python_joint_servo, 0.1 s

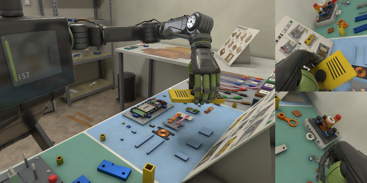R joints 105 91 -96 121 86 -62 15, 406 -365 128, -2 1 -100, 96 28 -2, 0, tips 18 40 105, 20 52 108, 7 44 68, -10 42 60, -22 40 54. L joints 89 56 -78 89 106 -68 -26, 525 229 145, -2 -1 -100, -53 85 0, 67, tips 15 -7 124, 21 -90 125, 4 -90 125, -12 -90 121, -27 -85 109. Torso joints 326. Base. Camera 662 -324 388, -48 78 -40, 85 53 1
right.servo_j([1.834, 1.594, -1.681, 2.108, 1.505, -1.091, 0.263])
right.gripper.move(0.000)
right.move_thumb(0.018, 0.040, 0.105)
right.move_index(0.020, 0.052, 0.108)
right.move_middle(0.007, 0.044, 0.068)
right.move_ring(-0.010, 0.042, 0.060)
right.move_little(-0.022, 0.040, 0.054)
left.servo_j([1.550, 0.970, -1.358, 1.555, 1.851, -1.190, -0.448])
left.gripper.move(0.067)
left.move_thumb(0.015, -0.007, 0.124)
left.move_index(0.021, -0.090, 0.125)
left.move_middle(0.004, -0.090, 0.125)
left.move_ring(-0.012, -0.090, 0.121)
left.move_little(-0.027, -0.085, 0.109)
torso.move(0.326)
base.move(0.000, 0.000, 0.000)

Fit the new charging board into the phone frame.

right.servo_j([1.807, 1.477, -1.668, 2.084, 1.570, -1.054, 0.183])
right.move_thumb(0.018, 0.041, 0.105)
right.move_index(0.020, 0.049, 0.107)
right.move_little(-0.021, 0.040, 0.054)
left.servo_j([1.550, 0.971, -1.358, 1.556, 1.851, -1.189, -0.447])
left.gripper.move(0.052)
left.move_thumb(0.020, -0.068, 0.100)
left.move_index(0.021, -0.052, 0.119)
left.move_middle(0.005, -0.069, 0.121)
left.move_ring(-0.012, -0.081, 0.121)
